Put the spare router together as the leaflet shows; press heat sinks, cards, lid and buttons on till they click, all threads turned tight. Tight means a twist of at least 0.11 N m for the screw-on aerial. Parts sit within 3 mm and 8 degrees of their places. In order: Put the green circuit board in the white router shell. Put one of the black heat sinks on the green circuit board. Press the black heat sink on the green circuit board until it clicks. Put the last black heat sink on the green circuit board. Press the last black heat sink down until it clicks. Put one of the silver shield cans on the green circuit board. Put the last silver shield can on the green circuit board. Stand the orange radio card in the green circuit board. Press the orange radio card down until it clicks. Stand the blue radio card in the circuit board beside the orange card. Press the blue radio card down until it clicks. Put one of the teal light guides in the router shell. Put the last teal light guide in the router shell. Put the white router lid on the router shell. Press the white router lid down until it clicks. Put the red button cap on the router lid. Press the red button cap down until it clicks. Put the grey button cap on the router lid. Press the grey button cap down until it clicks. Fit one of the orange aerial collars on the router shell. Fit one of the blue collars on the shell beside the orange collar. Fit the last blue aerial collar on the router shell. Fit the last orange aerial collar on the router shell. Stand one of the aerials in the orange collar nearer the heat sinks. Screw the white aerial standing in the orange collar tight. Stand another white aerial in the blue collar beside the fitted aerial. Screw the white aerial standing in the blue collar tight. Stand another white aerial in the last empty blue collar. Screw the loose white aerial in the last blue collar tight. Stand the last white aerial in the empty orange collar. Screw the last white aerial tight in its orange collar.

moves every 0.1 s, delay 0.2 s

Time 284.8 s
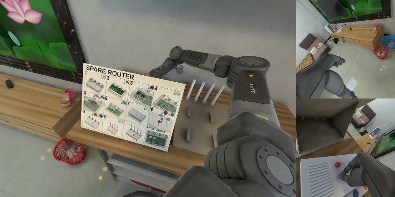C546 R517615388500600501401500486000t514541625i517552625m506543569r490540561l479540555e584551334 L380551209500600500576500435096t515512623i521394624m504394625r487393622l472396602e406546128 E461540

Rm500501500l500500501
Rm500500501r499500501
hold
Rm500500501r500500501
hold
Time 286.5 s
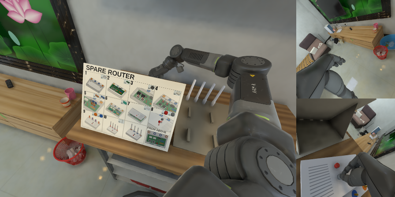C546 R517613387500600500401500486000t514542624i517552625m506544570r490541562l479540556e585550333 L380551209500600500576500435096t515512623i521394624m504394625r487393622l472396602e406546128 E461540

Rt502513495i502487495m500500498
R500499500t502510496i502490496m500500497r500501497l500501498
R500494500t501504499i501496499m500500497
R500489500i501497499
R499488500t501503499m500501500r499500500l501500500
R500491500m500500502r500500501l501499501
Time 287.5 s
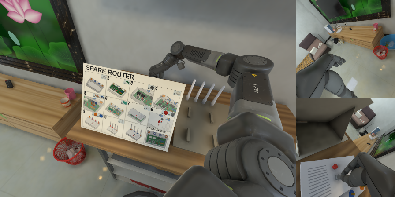C546 R517609387500600500401500486000t515539625i517550625m506543569r490541561l478540556e585549333 L380551209500600500576500435096t515512623i521394624m504394625r487393622l472396602e406546128 E461540

Rr500500502
Rm500500501
Rt500499500i499509502r500500501
Rt500483502i498525504
Rt499466502i498544501m500500501
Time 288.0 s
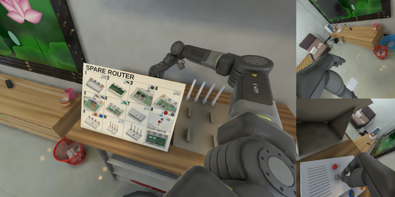C546 R517609387500600500401500486000t514539625i517551626m506544573r490540565l478539559e585549333 L380551209500600500576500435096t515512623i521394624m504394625r487393622l472396602e406546128 E461540

Rt501460500i499544498r500500501l500500501
Rt501467497
Rt501478495i500515496
Ri500510497
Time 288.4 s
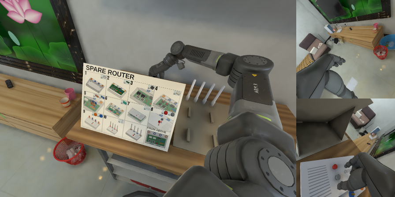C546 R517609387500600500401500486056t515499626i516597627m506544574r490540566l478539559e585549333 L380551209500600500576500435096t515512623i521394624m504394625r487393622l472396602e406546128 E461540

hold
Rt500498500
Ri500501499
R500498500t500512502i499493502
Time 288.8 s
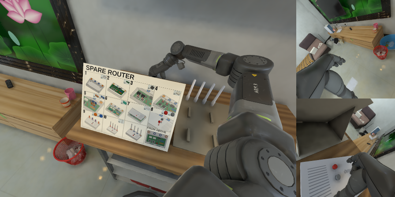C546 R517609387500600500401500486073t515487622i515606624m506544574r490540566l478539560e585549333 L380551209500600500576500435096t515512623i521394624m504394625r487393622l472396602e406546128 E461540

R500495500t500513502i499488502
R508495494500499500500t500514501i500484498
R524498483501497501500t500509500i500488495
R541502473502495501500i500490489
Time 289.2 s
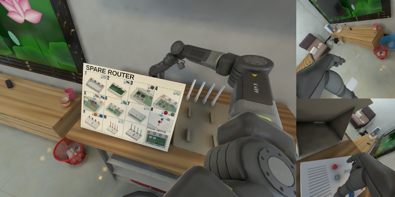C546 R517608387500600500401500486058t515497624i515596626m506544574r490540566l478539560e586549332 L380551209500600500576500435096t515512623i521394624m504394625r487393622l472396602e406546128 E461540

R551504467502494501500t500501497i501489485
R553505465502493501500t500505493i501489488
R554506463502493501500t501511485i502490493
R554505464502493500500t501511484i501498498e535517456
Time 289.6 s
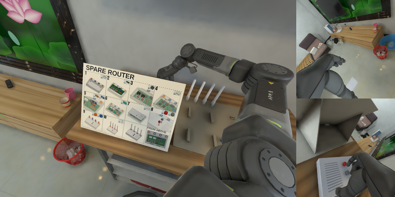C546 R533609377499600502402499479041t515505624i516578611m506544574r490540566l478539560e602553320 L380551209500600500576500435096t515512623i521394624m504394625r487393622l472396602e406546128 E461540

R554505464501493500500t501510489i501497500e531520455
R553505465501493500500t500505497i500499500e526520455 Le500500500
R553505465501493501500t499502501i500493499m500500499r500500499l501500499e523517454
R553505465501493501500t500501499i500499500m500500501r499500500l501500500e519515454
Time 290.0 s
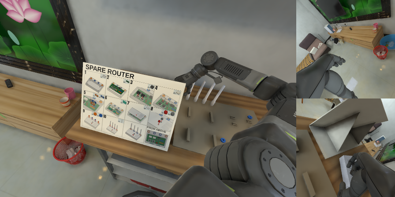C546 R557611361497600506405499469024t516519607i517572608m506544574r490540566l478539560e616560302 L381550208500600500576500435096t515512623i521394624m504394625r487393622l472396602e406546128 E461540

R554506465501493500500i500499500m500500501
R553505465502493500500t501508496i501495498m500500498r500500499l500500499
R553505465502494500500t501501499i500501500m500500499r501500500l500500501
R554505465501494500500t500501500e507508459
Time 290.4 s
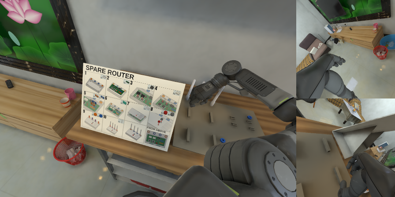C546 R575614349495600508408499461021t516520607i517570607m506543575r490540566l479539559e622566285 L380551209500600500576500435096t515512623i521394624m504394625r487393622l472396602e406546128 E461540

R553505465501493500500t500499501m500500501r500500501l500500501e506505463
R553505465501493501500m500500501e505489466
R554505465501493500500e506472469 Le501501499
R554504465502493500500e504465473
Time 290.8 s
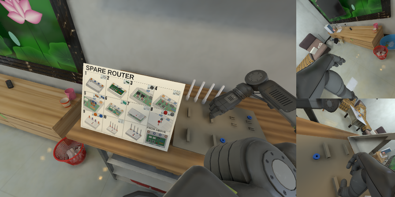C546 R599616334493599510412499452019t517523606i517571607m506543574r490540566l479539560e625566269 L380551209500600500576500435096t515512623i521394624m504394625r487393622l472396602e405546128 E461540

R554504465502493500500e502464477
R553505465502493500500e501475484
R553504466502493500500e500478489
R547504470501494500500e500486494
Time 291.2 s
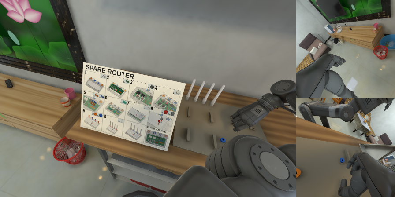C546 R618617321491599512416499445019t517523606i517571607m506543574r490540566l478539560e626554260 L380550209500600500576500435096t515512623i521394624m504394625r487393622l472396602e406546128 E461540

R537503476501495500500e500492497
R522502485
hold
R502500499
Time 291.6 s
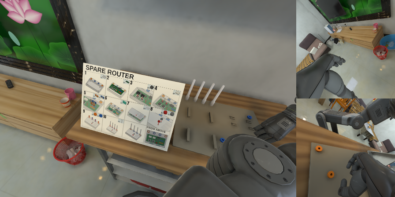C546 R635619311489598514421500439019t517523606i517571607m506543574r490540566l478539560e626550258 L380551209500600500576500435096t515512623i521394624m504394625r487393622l472396602e405546129 E461540

hold
hold
hold
hold
hold
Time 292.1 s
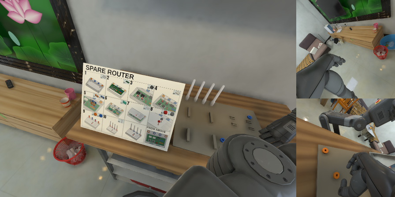C546 R637620310490599514421500439019t517523606i517571607m506543574r490540566l478539560e626550258 L380551209500600500576500435096t515512623i521394624m504394625r487393622l472396602e405546129 E461540

R499499501
hold
R499499501
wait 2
R498510501
R498521500500499500500
R499526500
R499523500
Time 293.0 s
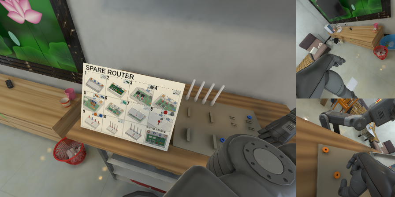C546 R636623310489599514421500439019t517523606i517571607m506543574r490540566l478539560e626552259 L380551209500600500576500435096t515512623i521394624m504394625r487393622l472396602e405546129 E461540

R499517501
R499511501
R499505501
R499501500
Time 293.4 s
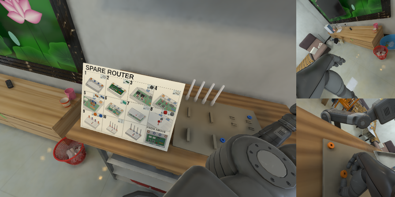C546 R636631310489598514421500438019t517523606i517571607m506543574r490540566l478539560e626556260 L380551209500600500576500435096t515512623i521394624m504394625r487393622l472396602e405546129 E461540

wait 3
Rt501505500i500496501
hold
Ri500496500
Rt500502500i500495500
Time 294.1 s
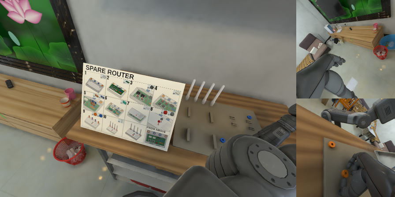C546 R636631310489598514421500438014t517526606i517568608m506543574r490540566l478539560e626556260 L380551209500600500576500435096t515512623i521394624m504394625r487393622l472396602e405546129 E461540

Ri501495500
Rt500502500i501495500
Rt500503500i500498500
Rt500500499l500500499
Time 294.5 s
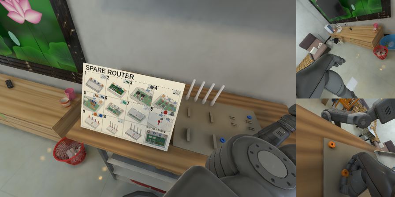C546 R636631310489598514421500438010t517528606i518564608m506543574r490540566l478539560e626556260 L380551209500600500576500435096t515512623i521394624m504394625r487393622l472396602e405546129 E461540

Rt500502498i500497498m500500498r500500498l500500498
Rt501504498i501495498m500500497r500500497l501500497
Ri501495498m500500497
Rt501505499i501494498m500500497r500500497l501501497
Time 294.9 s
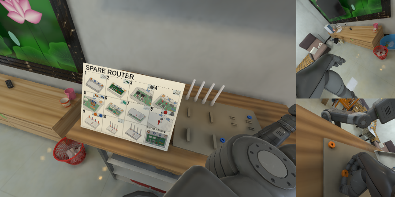C546 R636632310489598514421500438008t517530606i518562607m506543572r490540564l479539558e626556260 L380551209500600500576500435096t515512623i521394624m504394625r487393622l472396602e405546129 E461540

Rt500505498m500500497r500500497
Ri501493498m500500497l500500498
Rt500503499i501495499m500500497r500500497l500500498
Rt500501499i501497499m500500497l500500498
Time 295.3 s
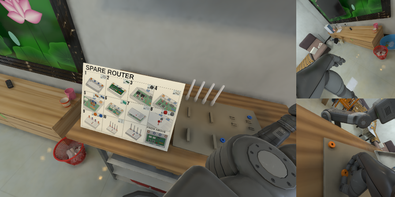C546 R636631310489598514421500438007t518531606i518562607m506543569r490540561l479540555e626556260 L380551209500600500576500435096t515512623i521394624m504394625r487393622l472396602e405546129 E461540

R499495500i501496499m500501498r500501498l500501498
R499488501
R495472504500502500500r499502500l500501500
R487460509500504500500i500496498m500500501l500500501
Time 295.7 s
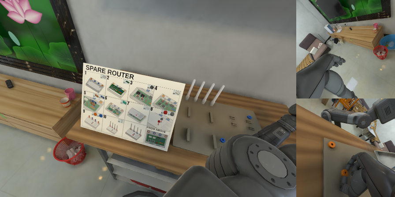C546 R636630310489599514421500438008t518530606i518563608m506544566r490541559l479541553e626555260 L380551209500600500576500435096t515512623i521394624m504394625r487393622l472396602e405546128 E461540

R470466520500509500500
R454482532500514500500
R444494540500517500500t500503499i501495498m500500499r500500499l501500499e500498505
R442498541500518501500m500500498
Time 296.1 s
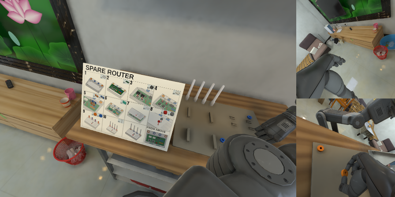C546 R626618317491599515415500447008t518530606i518562608m506544567r490542559l478541554e626551258 L380551209500600500576500435096t515512623i521394624m504394625r487393622l472396602e405546129 E461540

R441499541500519501500t499504498i501494497m500500497r500501498l500501498
R441499541501519501500i501493497m500501498r500501498
R440499542501519500500t500505498
R441499542501519500500m500500499l500500499
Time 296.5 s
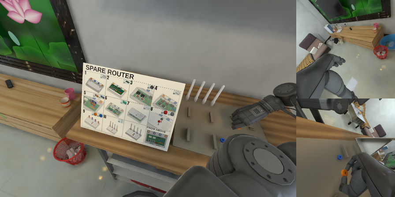C546 R607618330494599516406500466008t518531606i518562608m506544564r490542557l478541552e626551263 L380551209500600500576500435096t515512623i521394624m504394625r487393622l472396602e405546128 E461540

R440499543501519500500m500500499
R441499542501518501500
R441499542501518501500
R441499542501519501500
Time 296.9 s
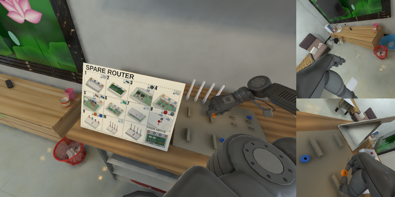C546 R582617348499599517400501494008t518530607i518562608m506545563r490543556l478542551e625550274 L380551209500600500576500435096t515512623i521394624m504394625r487393622l472396602e406546128 E461540

R441500542501519500500
R441500542500518500500
R441500544501518500500
R444499547501518500500
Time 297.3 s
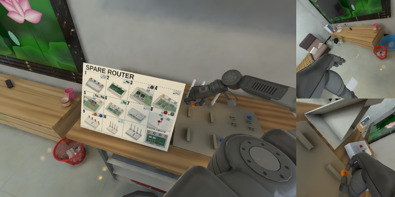C546 R562617362503599517401500516008t518530607i518562608m506545563r490543556l478542551e620548292 L380551209500600500576500435096t515512623i521394624m504394625r487393622l472396602e406546128 E461540

R448499550501517500500
R451499554501517500500
R452500556501517500500
R453500557501517500500
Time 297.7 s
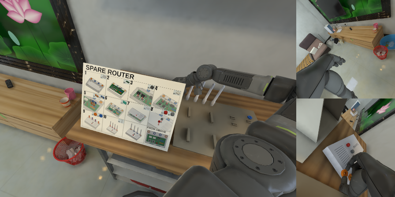C546 R539617382507599515409500541008t518530607i518562608m506545563r490543556l478542551e609552312 L381551209500600500576500435096t515512623i521394624m504394625r487393622l472396602e406546128 E461540

R454500556501516500500e451516545
R453500557501516500500e445514542
R453499557502516499500e439510539
R456500554501516499500
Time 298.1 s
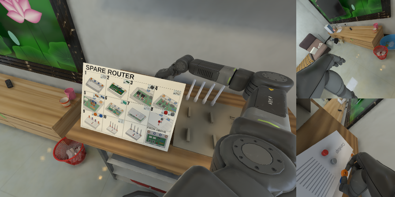C546 R521617403509599513419500559008t518530607i518562608m506545563r490543556l478542551e591559329 L381551209500600500576500435096t515512623i521394624m504394625r487393622l472396602e406546128 E461540

R466503542501513499500
R477507528501509499500
R490506514
Rt500504498i501494497r500501499
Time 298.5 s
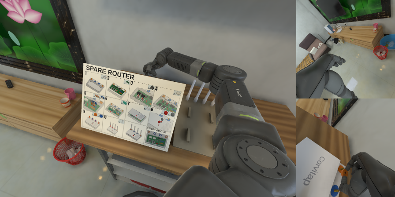C546 R507619419512599511431501572008t518530607i518562608m506545563r490543556l478542551e570562339 L380551209500600500576500435096t515512623i521394624m504394625r487393622l472396602e407546127 E461540

R501500501t500502499i501496498
Rt500501499m500500502r500500501l501500501
Rm500499503r500499502l501499502
Rm500499503r500499503
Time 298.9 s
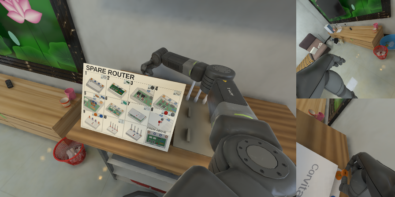C546 R506620421513599511432500573008t518530607i518562608m506545563r490543556l478542551e568563340 L380551209500600500576500435096t515512623i521394624m504394625r487393622l472396602e406546128 E461540

Rt499501499r500499502l501499502
R501499500
hold
hold
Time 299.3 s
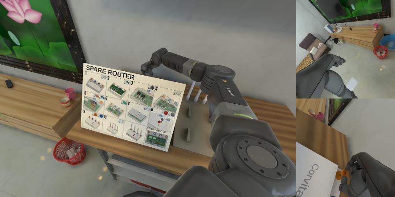C546 R506620421513598512432500573008t517530607i518562608m506544566r490542559l479540553e568563340 L380551209500600500576500435096t515512623i521394624m504394625r487393622l472396602e407546128 E461540

Rt500503499m500500501
Ri500498500
Rt501503499i500498500
Rt501502501i500499502m500500508r500498507l500499506
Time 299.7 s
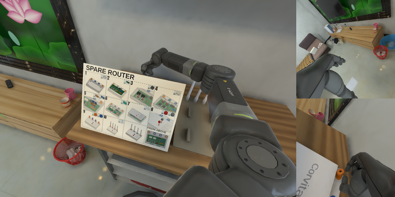C546 R506620421513598512432500573004t517532606i519558606m506544567r490542559l479540554e568563340 L380551209500600500576500435096t515512623i521394624m504394625r487393622l472396602e407546128 E461540

Rt500504501i500497502
Rt500504501i500496501m500500506
Rt500504500i501495500
Rt500503500i501495499
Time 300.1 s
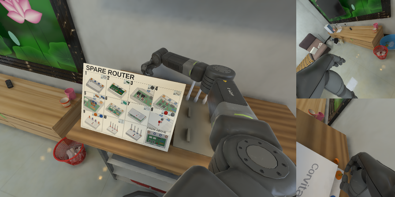C546 R506620421513598512432500573000t518536607i519555608m506544574r490540566l479539559e568563340 L380551209500600500576500435096t515512623i521394624m504394625r487393622l472396602e407546128 E461540

hold
Rt500503500
Rt500504500i500499500
R500498499t500500499
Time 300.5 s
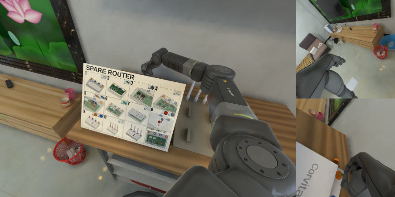C546 R506620421513598512432500573000t518539607i519552608m506544574r490540566l479539560e568563340 L380551209500600500576500435096t515512623i521394624m504394625r487393622l472396602e407546128 E461540

R500487499t500502498i500497498m500500498r500501498l500500499
R501477500m500500497r500500497l500500497
R501480500m500500497r500500497
Rm500500497r500500497l501500497
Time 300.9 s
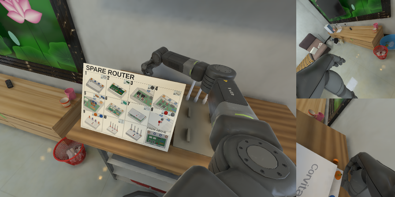C546 R506615421513598512432500573000t517539606i519551608m506544572r490540564l478539558e568561340 L380551209500600500576500435096t515512623i521394624m504394625r487393622l472396602e407546128 E461540

Rm500500497r500501498l501501498
Rr500501498
R502499500
R506499499500501500500m500500499 B501501503
R512499499 B502501506
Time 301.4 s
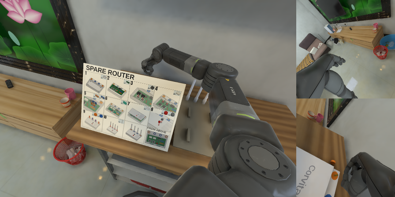C546 R506614421513598512432500573000t517540606i519551608m507544569r490541561l479540555e569561340 L380551209500600500576500435096t515512623i521394624m504394625r487393622l472396602e407546128 E461540

R517500499500502500500 B503502510
R522500498500503500500 B503503512
R528499497500503500500 B504504515
R533498496500504500500 B505504517
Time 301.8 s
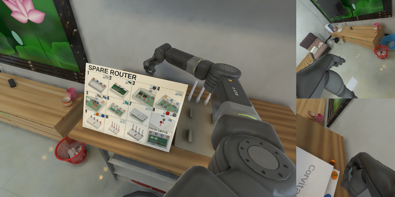C546 R511614420513599511433500574000t517540606i519551608m507544568r490541561l479540555e572561338 L380551209500600500576500435096t515512623i521394624m504394625r487393622l472396602e407546127 E461540

R537499496500504500500 B506504519
R540500495500504500500 B506504521
R542500495500505500500i500498499 B507505522
R543499493500505500500 B507505522
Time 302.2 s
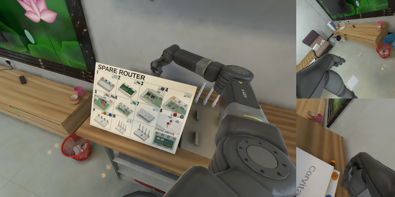C546 R527614419514598511438500578000t517540606i519551608m507544568r490541561l479540555e583560334 L380551209500600500576500435096t515512623i521394624m504394625r487393622l472396602e406546128 E461540

R543499492500505500500t500502499 B507505523
R542499492500505500500 B506505522
R542499491499505500500i500499499 B506505522
R540499491499505500500 B506505521
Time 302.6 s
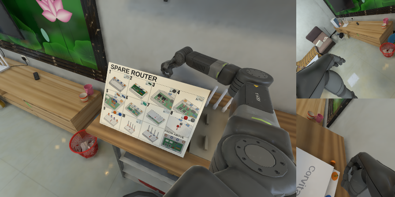C546 R543614416514598510443500582000t517540606i519551608m507544568r490541561l479540555e594558327 L380551209500600500576500435096t515512623i521394624m504394625r487393622l472396602e406546128 E461540

R536499491500504500500i501499499 B506504520
R532500492500504499500 B505504518
R528500493500503499500 B504503515
R523499494500503500500 B504503512
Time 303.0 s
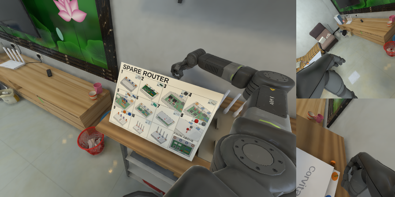C546 R558614413515598509448500586000t517540606i520551608m507544568r490541561l479540555e601556321 L380551209500600500576500435096t515512623i521394624m504394625r487393622l472396602e406546128 E461540

R519499495 B503502509
R512500496 B502502507
R506500497
R502499499500501500500
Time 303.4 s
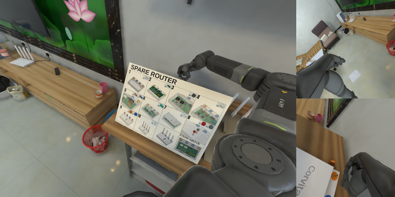C546 R566614411515598509451500587000t517540606i520551608m507544568r490541561l479540555e605554317 L380551209500600500576500435096t515512623i521394624m504394625r487393622l472396602e406546127 E461540

Ri500498499
hold
hold
hold
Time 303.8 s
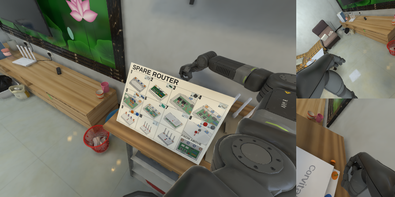C546 R567614411515599509451500587000t517540606i520551608m507544568r490541561l479540555e605554317 L380551209500600500576500435096t515512623i521394624m504394625r487393622l472396602e406546128 E461540

R499500500 L499498500e503496497
Re499496501 L499494499e507487495
R500501500e499492501 L500489499e511478492
Re498488502 L500485500e512472491
Re497486502 L500483500e511469492
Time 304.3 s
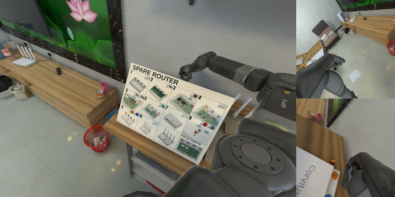C545 R566615411515598508451500587000t517540606i520551608m507544568r490541561l479540555e605554317 L380551209500600500576500435096t515512623i521394624m504394625r487393622l472396602e408543127 E461540

Re497484503 L499481500e510469493
R498500500e496485503 L498483501e508470494
R499498501e497487502 L498485501e507473495
R499499500e498491502 L498489501e506479496
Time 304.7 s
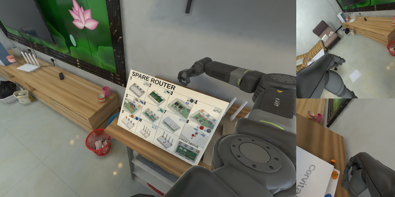C544 R563624414515599509451500587000t517540606i520551608m507544568r490541561l479540555e601556322 L378552212500600500576500435096t515512623i521394624m504394625r487393622l472396602e409540127 E461540

Re499495501 L498494501e506485497
Le505491498
hold
hold
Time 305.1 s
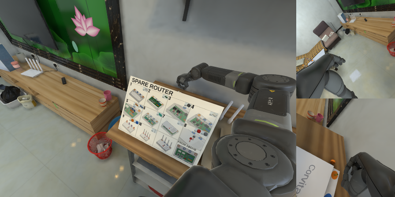C543 R562628416515598508451500587000t517540606i520551608m507544568r490541561l479540555e599558324 L376553213500600500576500435096t515512623i521394624m504394625r487393622l472396602e410537127 E461540

hold
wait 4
Re500497501
hold
R498499500e500498501
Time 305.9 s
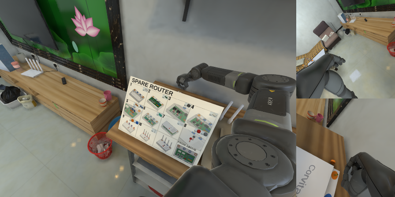C543 R562628416515598509451500587000t517540606i520551608m507544568r490541561l479540555e599558323 L376553213500600500576500435096t515512623i521394624m504394625r487393622l472396602e410537127 E461540

Re500499501
Re499494502 Le501500500
hold
hold
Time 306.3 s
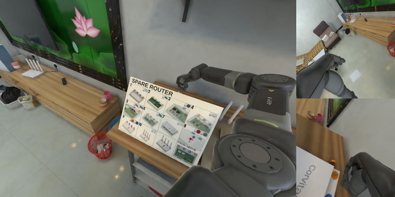C543 R562628416515598509451500587000t517540606i520551608m507544568r490541561l479540555e598557324 L376553214500600500576500435096t515512623i521394624m504394625r487393622l472396602e410537127 E461540

Re500498501
R499500500e498493502 Le501499500
Re497491503 Le499503501
hold
